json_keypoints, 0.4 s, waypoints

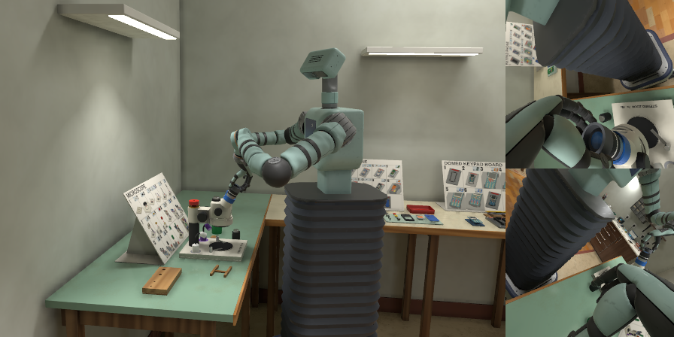R 305 -357 221, 0 0 -100, -17 99 0, 59, tips 12 -10 103, 12 88 104, 5 37 62. L 375 70 273, 51 -7 -86, 70 61 36, 42, tips 12 -9 105, 20 -63 105, 4 -64 105. Base. Camera 460 1665 631, -9 -98 -17, -100 9 2
{"right": {"points": [305.2, -356.7, 340.6, 311.8, -396.2, 220.7, 298.4, -318.0, 220.4], "thumb": [12.2, -9.5, 103.2], "index": [12.5, 87.7, 104.2], "middle": [5.4, 37.1, 62.4]}, "left": {"points": [314.1, 78.5, 375.9, 396.6, 88.8, 284.0, 352.8, 50.4, 261.6], "thumb": [11.7, -8.8, 104.6], "index": [20.2, -63.3, 104.9], "middle": [3.6, -64.2, 105.4]}, "base": [0.0, 0.0, 0.000]}

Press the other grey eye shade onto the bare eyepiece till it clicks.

{"right": {"points": [304.6, -356.5, 340.6, 311.3, -396.2, 220.8, 297.9, -317.9, 220.5], "thumb": [12.3, -9.6, 103.2], "index": [12.4, 88.5, 103.8], "middle": [5.5, 37.8, 63.2]}, "left": {"points": [311.5, 78.7, 380.4, 395.9, 90.8, 289.4, 348.2, 49.0, 264.9], "thumb": [12.8, -9.0, 104.1], "index": [20.2, -69.3, 104.9], "middle": [4.6, -69.6, 105.0]}, "base": [-0.1, 0.0, 0.000]}
